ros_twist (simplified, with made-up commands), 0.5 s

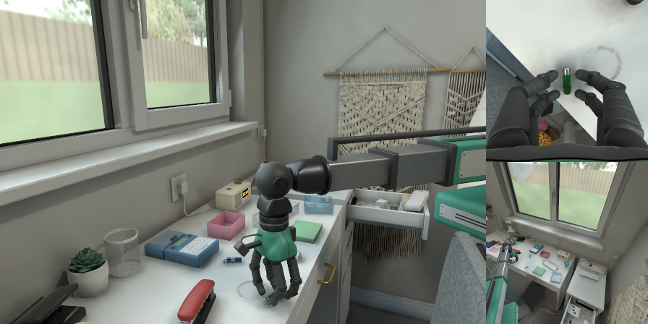R 80 733 21, 0 0 -100, 98 21 0, 25, tips 18 -21 147, 18 21 146, -18 21 146, -18 -20 146. Camera -481 993 446, 92 -32 -22, -34 -94 -3

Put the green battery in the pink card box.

twist: {linear: {x: -0.001, y: -0.001, z: -0.006}, angular: {x: 0.01, y: 0.00, z: 0.00}}
gripper: {position: 0.026}
thumb: {thumb_x: 0.000, thumb_y: 0.000, thumb_z: 0.000}
index: {index_x: 0.000, index_y: 0.000, index_z: 0.000}
middle: {middle_x: 0.000, middle_y: 0.000, middle_z: 0.000}
ring: {ring_x: 0.000, ring_y: 0.000, ring_z: 0.000}
